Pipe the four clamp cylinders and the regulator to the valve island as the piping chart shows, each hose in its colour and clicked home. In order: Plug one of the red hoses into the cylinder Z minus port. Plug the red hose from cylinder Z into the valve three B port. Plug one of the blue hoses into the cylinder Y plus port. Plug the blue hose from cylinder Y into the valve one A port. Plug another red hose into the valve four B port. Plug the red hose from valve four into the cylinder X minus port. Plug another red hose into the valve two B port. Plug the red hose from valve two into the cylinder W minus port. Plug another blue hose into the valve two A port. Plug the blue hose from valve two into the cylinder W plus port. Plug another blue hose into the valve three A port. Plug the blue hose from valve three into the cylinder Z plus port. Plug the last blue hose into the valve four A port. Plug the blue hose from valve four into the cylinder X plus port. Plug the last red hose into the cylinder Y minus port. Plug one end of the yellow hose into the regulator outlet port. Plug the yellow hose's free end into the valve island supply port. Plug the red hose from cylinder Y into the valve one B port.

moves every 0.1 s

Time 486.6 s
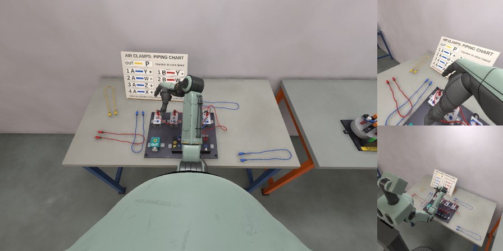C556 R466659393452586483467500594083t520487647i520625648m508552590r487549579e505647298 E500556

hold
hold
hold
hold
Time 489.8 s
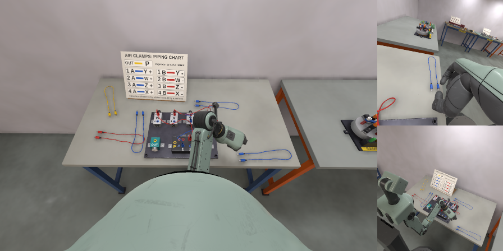C556 R555677349511595528593500462011t522535629i524578630m507552590r487549580e507660265 E500556

R519518492498514501500
R515521494498512501500
R512524495498510500500
R510525495499508500500
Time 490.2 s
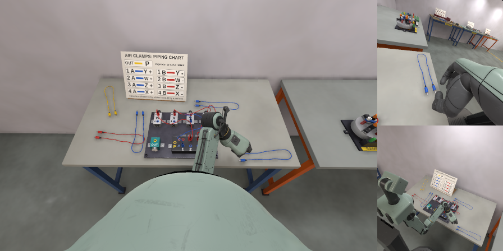C556 R564687345516596522582500442011t522535629i524578630m507552590r487549580e509659267 E500556

R510524495499507500500
R510523495499507500500
R508519496500506500500
R506515498500505500500
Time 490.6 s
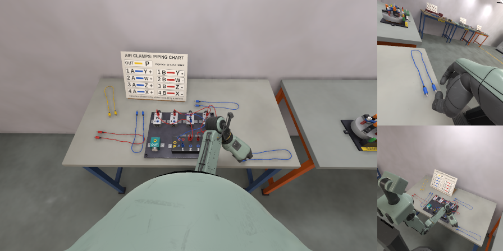C556 R568697343517597520576500435011t522535629i524578630m507552590r487549580e510659268 E500556

R504510498
R502506498500502500500
R501503499
hold
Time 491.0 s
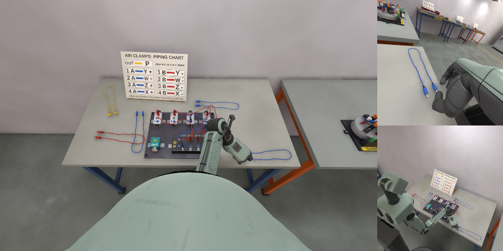C556 R569701342518597519572500431011t522535629i524578630m507552590r487549580e510659268 E500556

hold
hold
hold
R498503501500503500500
R496508503500505500500
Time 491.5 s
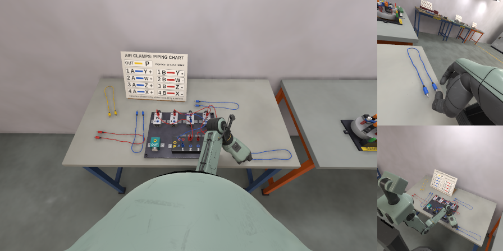C556 R569701343519596519571500430011t522535629i524578630m507552590r487549580e510659269 E500556

R494513507500508501500
R492517509500512501500
R492520510500513500500
R492521509500511500500
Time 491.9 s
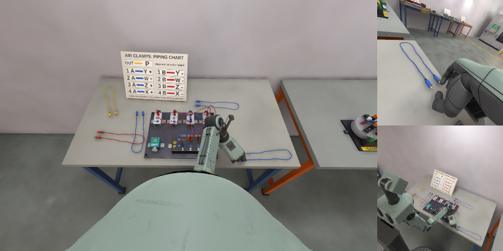C556 R565710346521597515557500418011t522535629i524578630m507552590r487549580e511657276 E500556

R495518506500508501500
R499514503500505501500
R503509501
R506506500
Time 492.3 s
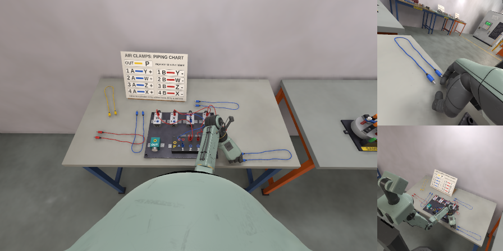C556 R566716348522597513552500414011t522535629i524578630m507552590r487549580e512655281 E500556

R508503500
R510501501
R513500501
R514500501
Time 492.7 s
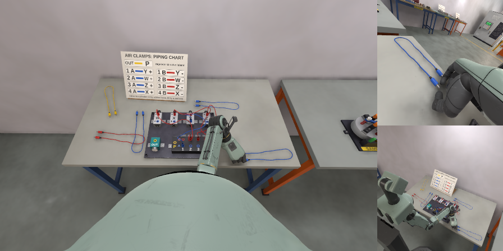C556 R571716348522597513552500414011t522535629i524578630m507552590r487549580e514654282 E500556

R513500501
R512500501
R510501500
R507502500
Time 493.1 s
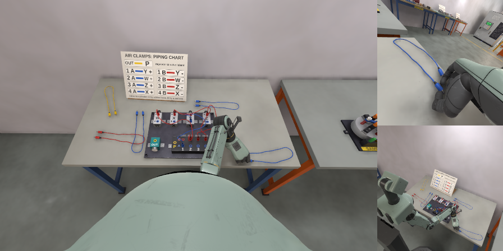C556 R575717348521597513552500414011t522535629i524578630m507552590r487549580e516653284 E500556

R504501501
hold
R500501500
hold
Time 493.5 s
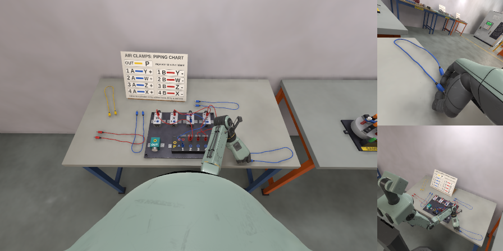C556 R576717349522597513552500415011t522535629i524578630m507552590r487549580e517653284 E500556

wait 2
R500501500
R500502500
Ri499500501
hold
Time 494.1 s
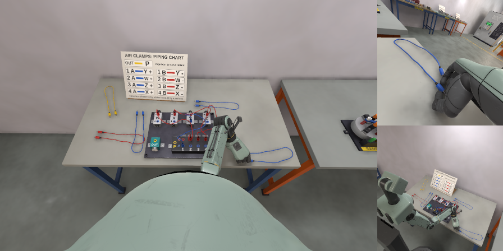C556 R576717349522597513552500415011t522535629i523578630m507552590r487549580e517653284 E500556

Ri499501501
hold
hold
Rt500502500i500498500
Rt500505500i501495500
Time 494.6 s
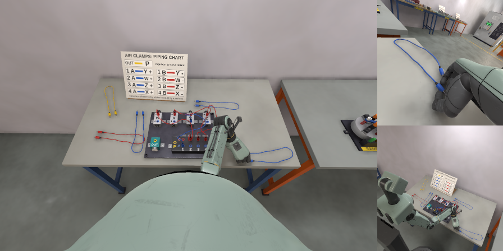C556 R576717349522597513552500414011t522535629i523578631m507552590r487549580e517653284 E500556

hold
Ri501495500
Ri501495500
Ri500499500
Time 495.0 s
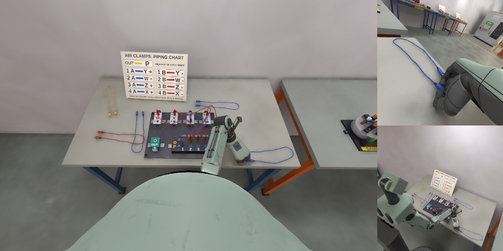C556 R576717349522597513552500415003t522539628i525571631m507552590r487549580e517653284 E500556

Rt500499499i500498498m500500499r500500499
Rt500503498i500495497m501500497r500500496
Rt501507496i501492495m501500496
Ri501493497m500500496r500500496
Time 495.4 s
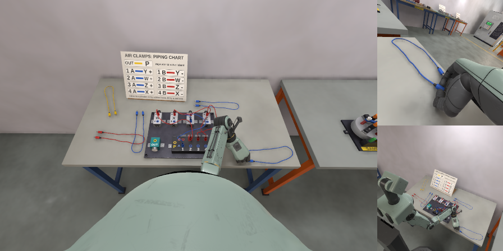C556 R576717348522597513552500415001t522540627i525569629m508552587r487549577e517653284 E500556

Rt501509497i501492497m500500496r500500497
Rt501505499i501495499m500500496r500500497
R500499500t500502500i500498500m500500496r500500497
R500496500m500500496r500501497
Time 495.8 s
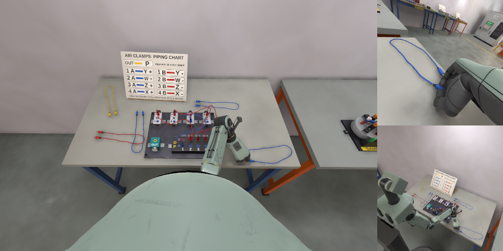C556 R576717349522597514552500415001t522541628i524569630m508552581r487549573e517653284 E500556

R500492500m500500496r500501497
R500486500t501504499i501496499m500500496r500501497
R500482500
R500485500m500501498r500501497
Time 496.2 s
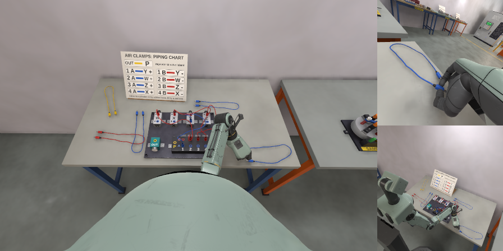C556 R576711349522597514552501415001t522541628i525569631m508552577r487550569e516653284 E500556

R500490500
Rt501505498i500496498r500501498
Rm500501499
hold
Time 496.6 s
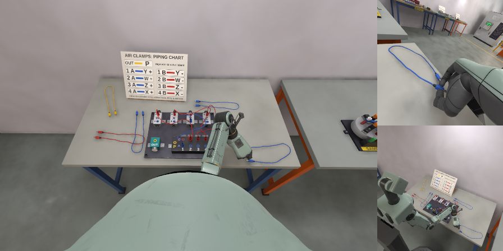C556 R576709348522597514552500415001t522541628i524568631m508554576r487551567e516653284 E500556

hold
R500497500500498500500
R500494500500495500500
R500490500500491500500
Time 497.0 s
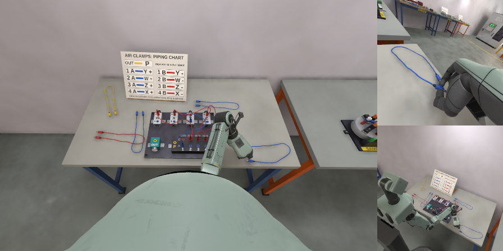C556 R576707349521597515557500418001t522541628i524568631m508554575r487551567e516654282 E500556

R501486500500487500500
R503480501500482500500
R504475503499479500500i501495498
R506467507496478500500
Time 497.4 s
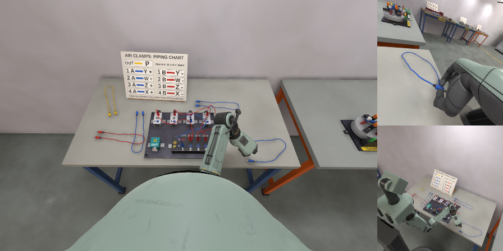C556 R577697350515597518578500437001t522541628i524568631m508554575r487551567e514657276 E500556

R508461510494478500500t501506498i501494497
R509454512491479500500t501507498i501493497
R509448513488481499500t502508497
R508442512486482497500t502509496i502491495
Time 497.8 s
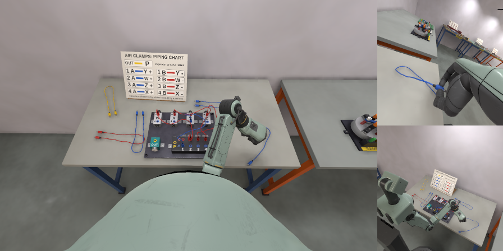C556 R581675355512599507593491465001t522541628i524568631m508554575r487551567e516655281 E500556

R507439511484483496500t502510496
R505438509484483495500
R503438506485484493500t502511496i502490495
R502438503485485492500t502510496
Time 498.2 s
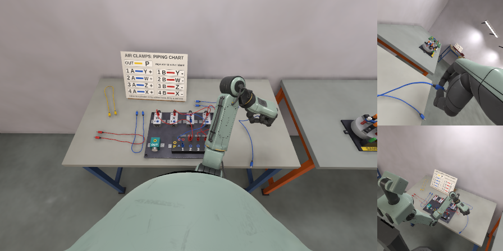C556 R584647357522597488597477493000t522542628i525568631m508554575r487551567e519648293 E500556

R500438502485485492500
R499439500487486491500
R498439498488486489500
R497439495488486488500
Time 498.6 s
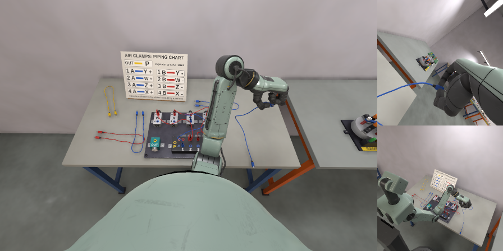C556 R584619356540589476591465521000t522542628i526568631m508554575r487551567e519642303 E500556

R495440492489487488500
R494442490491488488500
R493444489492490488500
R493450489494492490500
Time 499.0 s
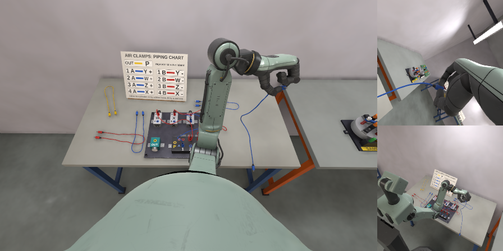C556 R582593351559576473579454541000t522542628i526568631m508554575r487551567e517637310 E500556

R494456490496494493500
R496461493498496495500
R497466495499498497500
R498470497
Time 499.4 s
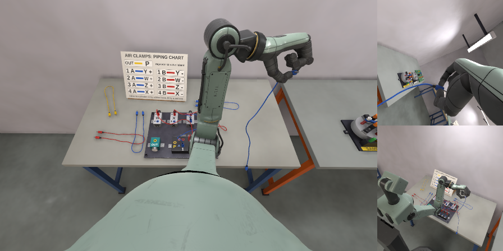C556 R580576348565572475573450546000t522542628i526568631m508554575r487551567e517630318 E500556

R499470499t503508497i500491496
R500469500t503505498i500494497r500501500
R500468500t503504499i500495498
R500466500
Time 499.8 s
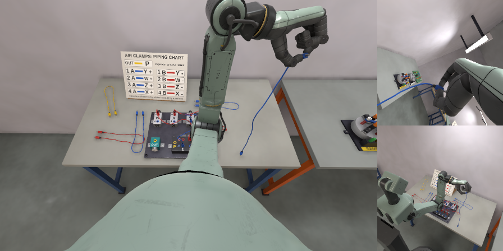C556 R580562348565572474574450546000t523541629i524567631m508554575r487552567e518619326 E500556

R500464500t502505498
R500461500i501496498
R500460499500500499500
R500461499
